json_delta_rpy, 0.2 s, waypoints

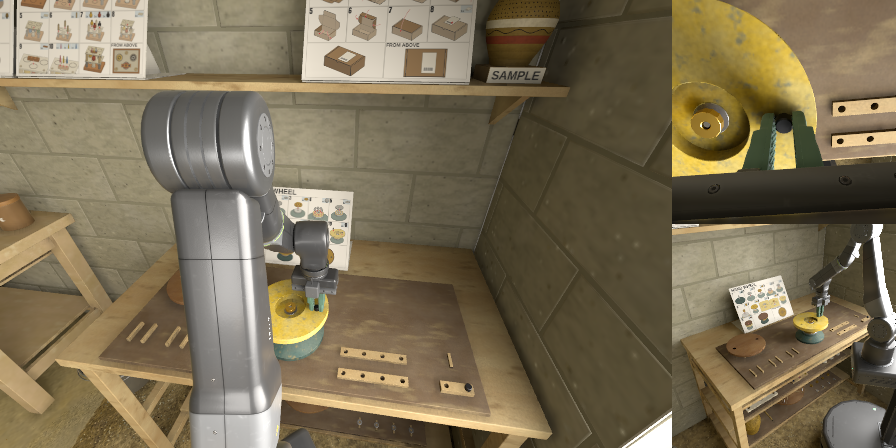R 370 -268 143, 0 0 -100, -64 -77 0, 15. Base. Camera -93 -48 730, 72 -44 -54, -52 -85 0

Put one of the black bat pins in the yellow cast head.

{"arm": {"position": {"x": -0.2, "y": -0.7, "z": -0.2}, "rotation": {"roll": -0.4, "pitch": -0.2, "yaw": -0.5}, "grip": 0.21}, "base": {"forward": -0.1, "left": 0.0, "turn_left": 0.0}}
